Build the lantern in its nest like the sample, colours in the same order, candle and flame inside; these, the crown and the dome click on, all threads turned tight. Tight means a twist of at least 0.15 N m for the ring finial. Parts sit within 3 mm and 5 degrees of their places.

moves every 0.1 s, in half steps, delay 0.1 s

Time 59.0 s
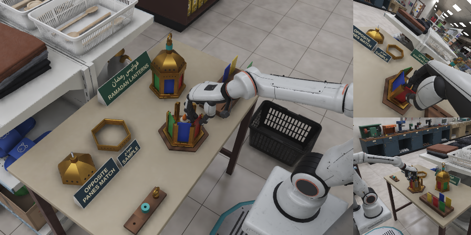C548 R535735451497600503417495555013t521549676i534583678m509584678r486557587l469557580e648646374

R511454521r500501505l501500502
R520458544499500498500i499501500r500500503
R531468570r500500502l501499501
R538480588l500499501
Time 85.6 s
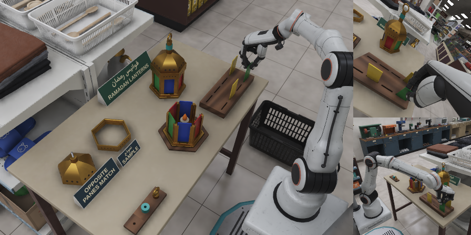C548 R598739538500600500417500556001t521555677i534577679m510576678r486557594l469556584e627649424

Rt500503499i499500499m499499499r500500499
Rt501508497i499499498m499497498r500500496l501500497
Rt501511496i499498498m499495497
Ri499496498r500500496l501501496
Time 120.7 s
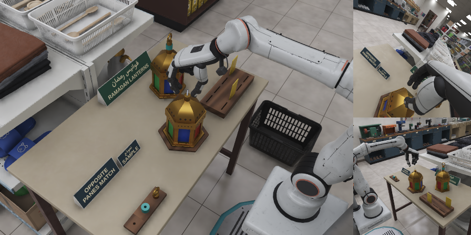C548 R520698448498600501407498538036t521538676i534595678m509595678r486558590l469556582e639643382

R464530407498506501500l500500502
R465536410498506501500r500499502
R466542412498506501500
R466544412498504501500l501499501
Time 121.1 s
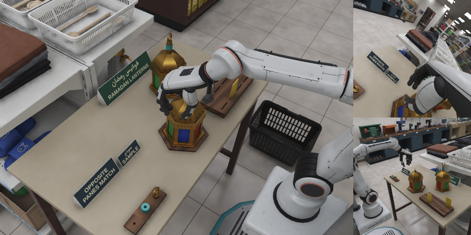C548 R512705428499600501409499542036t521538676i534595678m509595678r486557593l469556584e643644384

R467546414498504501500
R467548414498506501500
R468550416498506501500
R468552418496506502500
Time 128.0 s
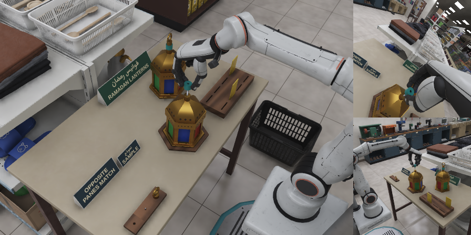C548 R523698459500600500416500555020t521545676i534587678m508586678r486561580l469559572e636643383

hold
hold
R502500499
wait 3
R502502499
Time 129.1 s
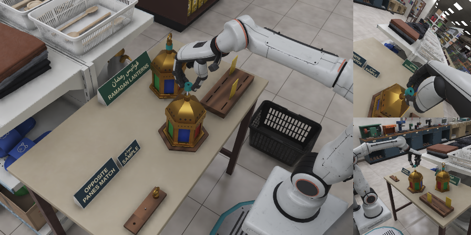C548 R524699459500600502417498555020t520545676i534587677m508586678r485561579l469559572e638643382

R502510499
R500510500
R501508502
R503508501
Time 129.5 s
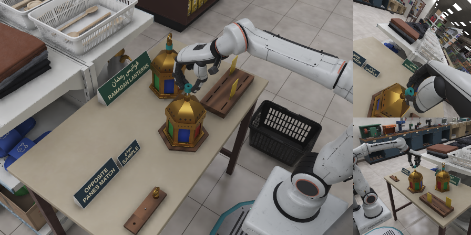C548 R524701459499600503417498555020t520545676i534586677m509586678r485561579l469559572e638643382

hold
hold
hold
R502512499
R500526500t500507499i500498500m500495498
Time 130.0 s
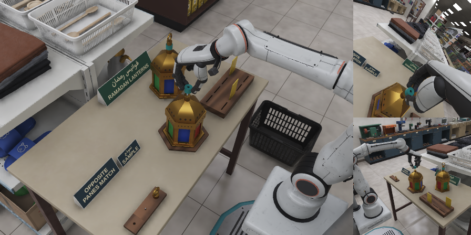C548 R524702459499600503417498555020t520545676i534586677m509586678r485561579l469559572e638643382

R500526500t500502500i500499500m500498500
R502516499t500499500i500501500m500501500
R502508499m500501500
Rt500498500i500502500m500502500
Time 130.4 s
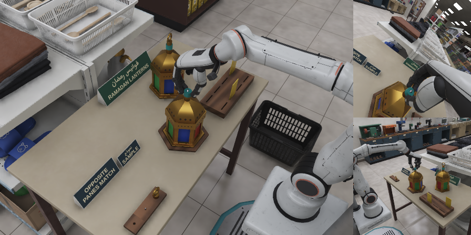C548 R524707459499600503417498555023t520543676i534587678m509587678r485561579l469559572e638643382

Rt500498500i500503500m500502500
Rt500496500i500504500m500504500
Rt500497500m500505500r500499502l500499502
Rt501498500i500503500l500500504
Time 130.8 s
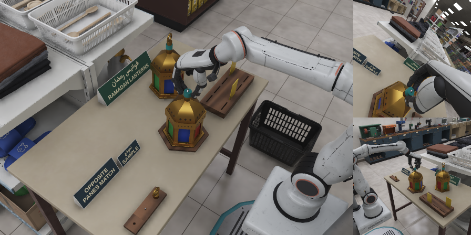C548 R524707458499600503417498555028t520541676i534591678m509589678r485561579l469559572e638643382

R503494501m500503500r500497508l501498504
R503478501r500498506l501497508
R499460498t500502500i500499500m500499500r500498511l502497509
R495452489t501504499i499499500m500497499r500499507l501499506
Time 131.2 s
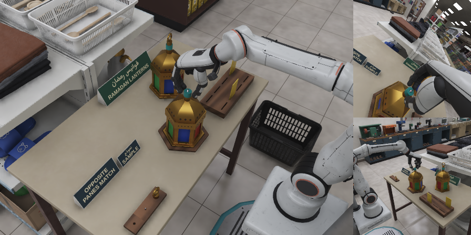C548 R524704459499600503417498555033t521539676i534593678m509594678r486558587l469556580e638643382

R491456473t500501500i500499500m500498500l501500503
R482476447t500502500m500499500
R475502424t500499500
R470528411t500502500i500499500m500499500l500500499
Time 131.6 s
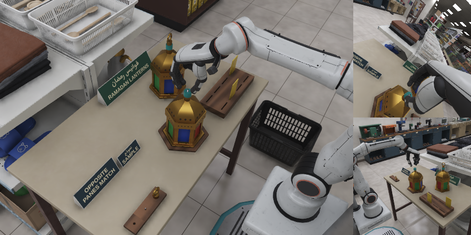C548 R522697452499600503417498556029t521541676i534592678m509592678r486557593l470555585e640643382

R469542409498500501500t500499500m500501500l501500500
R469550409m500501500
R471554413
R470558415496498502500i500501500
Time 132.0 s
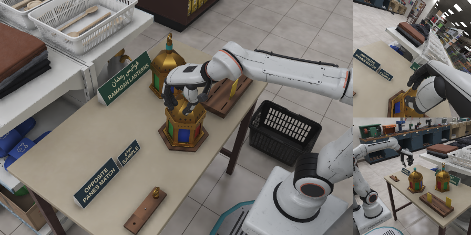C548 R515705433500600503417498556029t521541676i534591678m509592678r486557593l470555585e644644384

R470562415
R472564416
R473564418
R474564420
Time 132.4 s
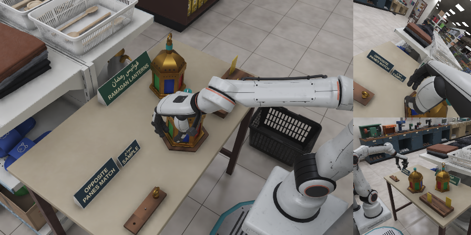C548 R509718414500600502417498556030t521541676i534592678m509592678r486557593l470555585e642643389

R472566421496500500500
R473568423
R474568426
R481562437
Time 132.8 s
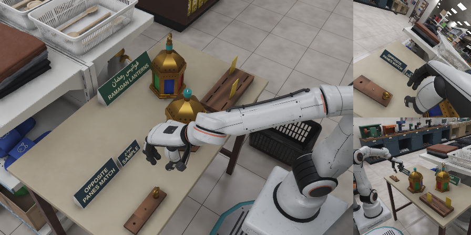C548 R502733397500600502417499556030t521541676i534592678m509592678r486557593l470555585e632642391

R485550452
R491536473
R498522490
hold
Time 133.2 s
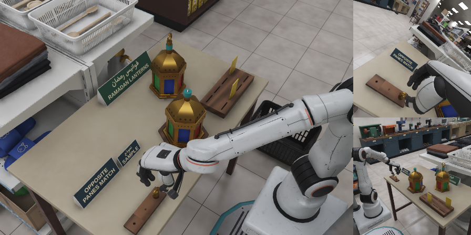C548 R498745385500600502417499556030t521541676i534592678m509592678r486557593l470555585e623642389

hold
R501498502498500501500
hold
hold
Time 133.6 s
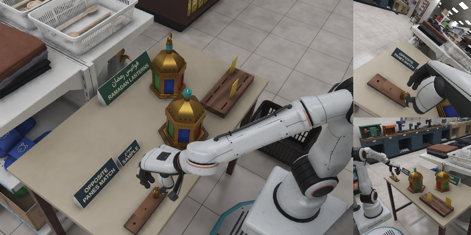C548 R498746385500600501417499556030t521541676i534592678m509592678r486557593l470555585e623642389

hold
hold
hold
R502496504
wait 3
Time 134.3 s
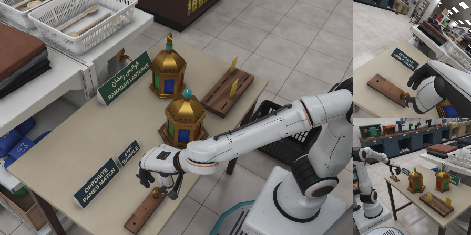C548 R498746385500600500417500556030t521541676i534592678m509592678r486557593l470555585e623642389

R503518501
R505538502
R505552502
R504554500t500502500i500498500m500497500
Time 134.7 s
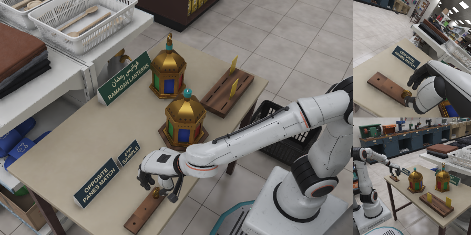C548 R499751386500600500417500556030t521541676i534592678m509592678r486557593l470555585e622642389

R503542501498498501500t500504500i500496500m500495500
R503526501m500495500
R501508502t500503500i500496500m500495500
Rt500503500i500496500m500495500
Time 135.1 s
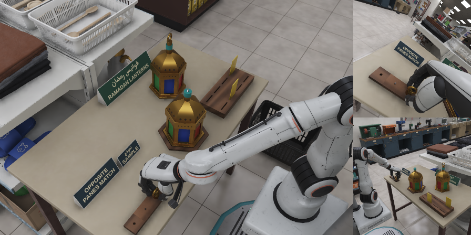C548 R499759386500600500417500555022t521545676i534589678m509587678r486557593l470555585e618643388

R503498501i500496500m500495500
Rt500503500i500496500m500495500
Rt500499500i500496500m500500499
Ri500495500m500501499
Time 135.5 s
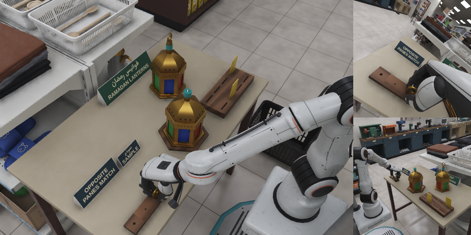C548 R499759386500600500417500555015t522547676i534584678m509583679r486557593l470555585e617643388

Rt500502500i499500500m500497499
Rt500507499i499499499m500495499r500501497l500501497
R503496501t500505499r500500496l500500496
R503480503500498500500t500505499i499498499r500500496l501500496
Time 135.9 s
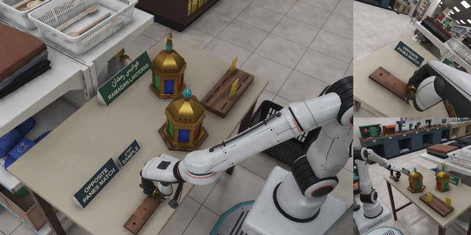C548 R499759386500600500417500555014t522547677i534583678m509582678r486557592l470556583e617643388

R504458509500496500500i499497499r500500496l501501496
R510434529500488500500t500506498m500496498r500501496
R518420549500480500500r500501496l501501497
R523418562500478500500t500508498i500497499m500495498r500501496l500501497
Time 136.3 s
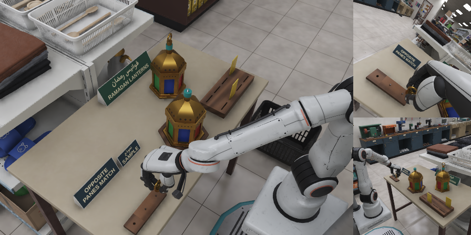C548 R501747391500600500412500547014t522547676i533583678m509582678r486558586l470557578e628642390

R525422567500478500500t500509498i500496499r500501496l500501497
R524428570500476500500r500501496l500501497
R525432572500476500500l500501497
R528436573501478497500r499502498
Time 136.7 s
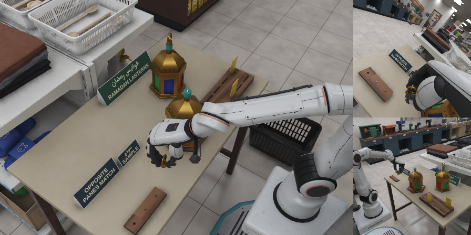C548 R506731406499600499405500531013t522548676i534583678m509582678r486558581l469559574e639643388

R528436573501478497500
R529436577502478499500
R529436581502476499500r500502499
R530436583501476497500
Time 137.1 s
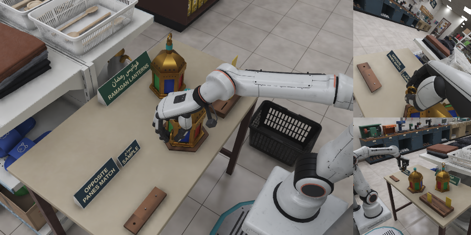C548 R511719420499600499401499517013t522548676i534583678m509582678r486560580l469559573e642643385

R530438585499476498500
R533440586499476498500
R531442587501476497500
R531446587501476497500
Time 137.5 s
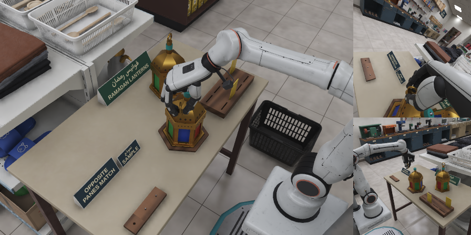C548 R518703441499600499400499496013t522548676i534583678m509582678r486561580l469559572e634642385

R531452587500476496500
R529464577500480496500
R522482558499484498500
R514502533499490498500
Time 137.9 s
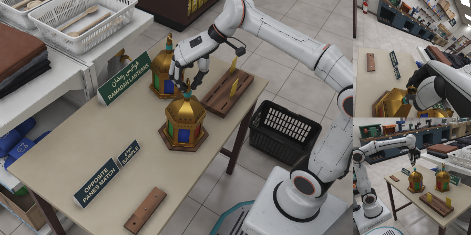C548 R523695455499600499402499483013t522548676i534583678m509582678r486561580l469559572e626642391

R506514515
R502514504
R502506499501500497500
hold
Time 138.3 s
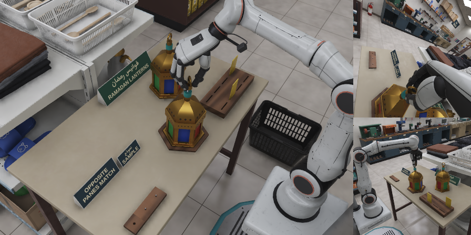C548 R524698459500600499402499479013t522548676i534583678m509582678r486561580l469559572e624642394

hold
hold
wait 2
R502500499i499497499m499494497
hold
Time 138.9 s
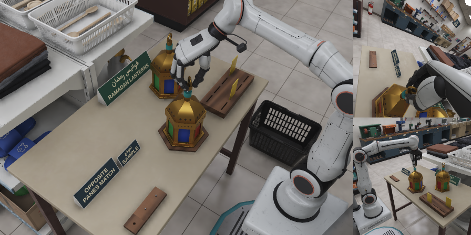C548 R524698458500600499402500479013t522548676i534583678m509582678r486561580l469559572e624642394

R501500497
hold
hold
hold
R501498502500498500500
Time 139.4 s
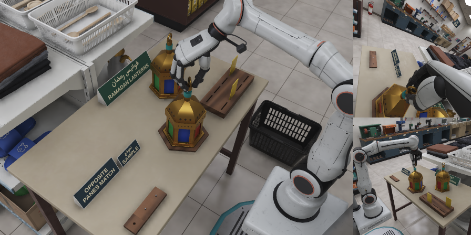C548 R524698458501600499402500479013t522548676i534583678m508581677r486561580l469559572e624642394

R499500503500496500500
R496504502502494499500
R496504502502494499500
R496504502
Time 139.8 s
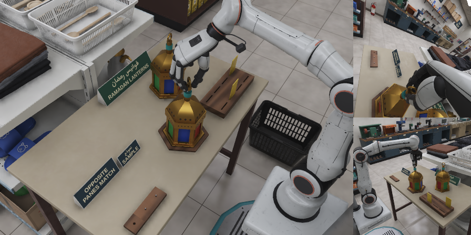C548 R524699459501600500403501476013t522548676i534583678m508581677r486561580l469559572e623642395

R501504502500498500500
R502506499
R502508499
R500506500
